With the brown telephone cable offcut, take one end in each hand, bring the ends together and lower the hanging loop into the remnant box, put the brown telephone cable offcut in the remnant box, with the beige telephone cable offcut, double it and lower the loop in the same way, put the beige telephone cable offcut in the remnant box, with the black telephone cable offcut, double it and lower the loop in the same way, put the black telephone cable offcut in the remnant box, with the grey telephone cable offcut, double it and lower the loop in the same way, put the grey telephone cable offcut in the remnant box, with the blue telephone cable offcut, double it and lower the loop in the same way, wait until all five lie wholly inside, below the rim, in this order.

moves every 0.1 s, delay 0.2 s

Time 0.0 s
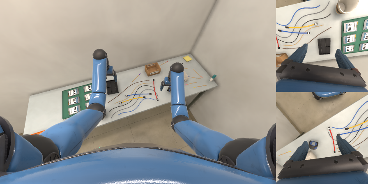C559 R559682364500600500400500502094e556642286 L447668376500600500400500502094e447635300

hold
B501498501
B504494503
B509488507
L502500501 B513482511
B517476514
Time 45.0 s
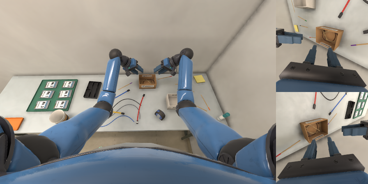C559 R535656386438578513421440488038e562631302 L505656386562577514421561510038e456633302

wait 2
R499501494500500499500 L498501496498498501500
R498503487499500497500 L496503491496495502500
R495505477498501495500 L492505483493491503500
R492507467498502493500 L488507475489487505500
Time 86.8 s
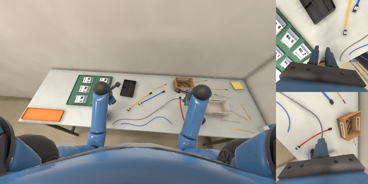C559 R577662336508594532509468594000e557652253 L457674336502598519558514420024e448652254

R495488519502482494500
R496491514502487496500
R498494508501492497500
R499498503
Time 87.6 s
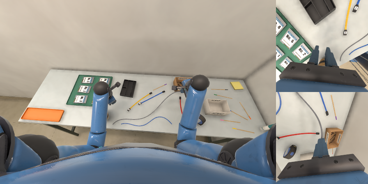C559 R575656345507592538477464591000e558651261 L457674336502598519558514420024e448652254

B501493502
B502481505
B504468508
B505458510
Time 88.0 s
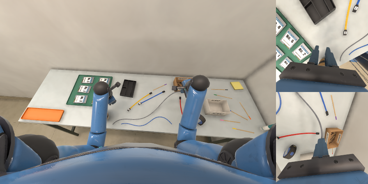C559 R576656345508592538477465591000e560651261 L458675337503598519558514420024e450652254

B506450512
B506446513
B507445514
B506448513
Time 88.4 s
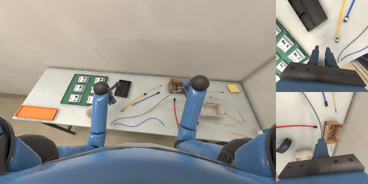C559 R574656345507592538477465591000e557651261 L457674336502598519558514420024e447652254

B505455512
B504464509
B503474506
R497498500 B502487503
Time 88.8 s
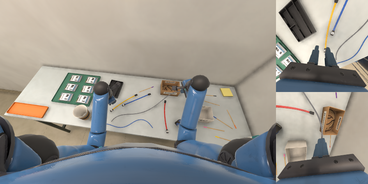C559 R574656345507592538477465591000e559651261 L456674336502598519558514420024e448652254

hold
hold
hold
hold
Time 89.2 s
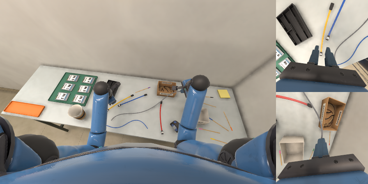C559 R574656345507592538477465591000e557651261 L457674336502598519558514420024e447652254

hold
hold
hold
hold
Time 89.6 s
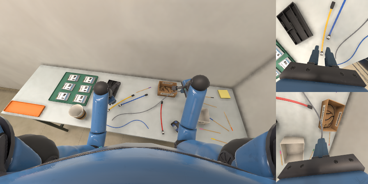C559 R574656345507592538477465591000e558651261 L457674336502598519558514420024e448652254

L498503493500497499500
L499506484500494499500
L499510472498490499500
L498515462494486498500
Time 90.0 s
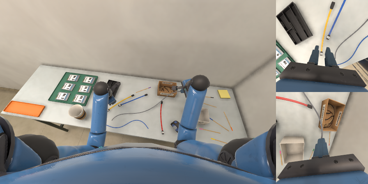C559 R575656345507592538477465591000e558651261 L457675334502598519561514422024e448652250

L497518457492484498500
L496521458491484499500
L497528469491488500500
L499533481491492500500
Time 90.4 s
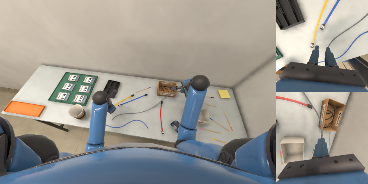C559 R575656345507592538477465591000e558651261 L455683316501600509578505438024e446651236

L500530491494496500500
L500524497
L500515500
L500507500
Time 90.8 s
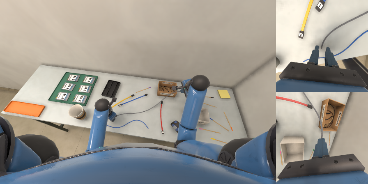C559 R575656345507592538477465591000e558651261 L455695310500600500583500444024e445651232

hold
hold
L500501500500500500476
hold
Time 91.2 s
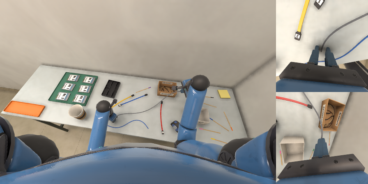C559 R575656345507592538477465591000e558651261 L455698310500600500582500443024e445651232

hold
hold
hold
hold
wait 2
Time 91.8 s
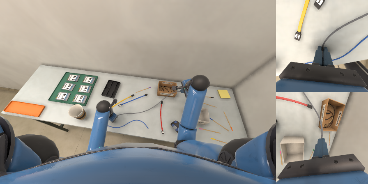C559 R575656345507592538477465591000e558651261 L455698311500600500582500443000e445651232

hold
hold
R500500500501499500500 L502494500500502500500
R500501500502498500500 L503486500501505499500
R497501498502497500500 L505472502504509498500
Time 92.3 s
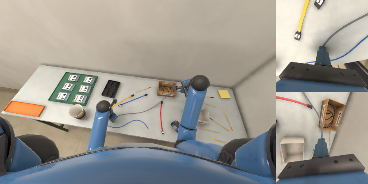C559 R575656345507592538476464590000e558651260 L455697310500600500582500442000e445651232

R495501497501495500500 L506459502507512497500
R493502497501493501500 L507449502512515496500
R492502498502492501500 L508443505516517496500
R493499499502492501500 L513443520519518497500
